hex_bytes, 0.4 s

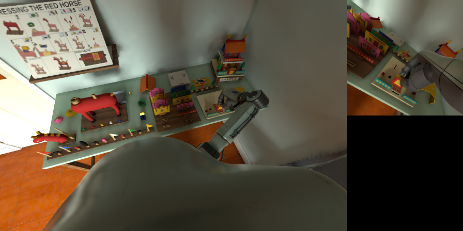R 313 697 480, -4 100 7, -28 -8 96, 3, tips 19 44 148, 31 66 150, 8 66 150, -14 51 68. Base. Head -19 60. Camera 840, 0 87 49, 100 0 0

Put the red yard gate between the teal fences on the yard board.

69B7C5A3D800800800FFF800800800800800800800800800800800800800800800800800
